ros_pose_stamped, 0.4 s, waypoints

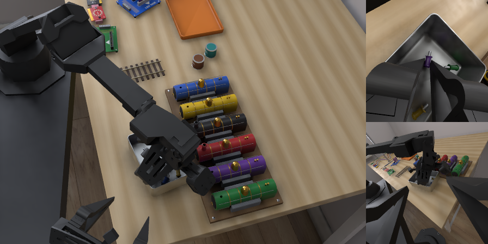R 334 -54 167, 49 79 -36, 83 -55 -6, 66. L 382 142 15, -29 42 -86, 68 72 12, 10. Camera 373 -317 836, 9 55 -83, 100 -9 5
right_pose: {position: {x: 0.3337, y: -0.0540, z: 0.1667}, orientation: {x: -0.734, y: -0.375, z: -0.486, w: 0.292}}
right_gripper: {position: 0.0660}
left_pose: {position: {x: 0.3824, y: 0.1422, z: 0.0147}, orientation: {x: -0.341, y: -0.903, z: -0.150, w: 0.215}}
left_gripper: {position: 0.0103}

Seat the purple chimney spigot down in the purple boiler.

right_pose: {position: {x: 0.3336, y: -0.0541, z: 0.1667}, orientation: {x: -0.734, y: -0.375, z: -0.485, w: 0.291}}
left_pose: {position: {x: 0.3884, y: 0.1385, z: 0.0773}, orientation: {x: -0.312, y: -0.919, z: -0.152, w: 0.186}}
left_gripper: {position: 0.0055}
